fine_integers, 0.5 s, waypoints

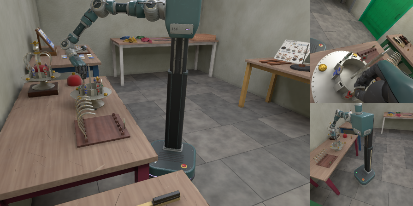R 203 -595 908, 2 5 -100, 48 88 5, 0, tips 15 40 125, 24 53 126, 6 55 125, -11 43 56, -22 42 51. Base. Camera 1393 114 1308, -90 -17 -40, -20 98 3
20344,-59536,90832,7792,30366,857,0,1477,3953,12455,2410,5314,12596,609,5484,12529,-1051,4275,5620,-2201,4171,5113,0,0,0

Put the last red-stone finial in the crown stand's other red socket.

20252,-59563,90173,7788,30369,838,0,1708,5832,11735,2105,4155,12113,520,4622,12075,-1073,4304,5611,-2133,4085,5179,3,-2,-1
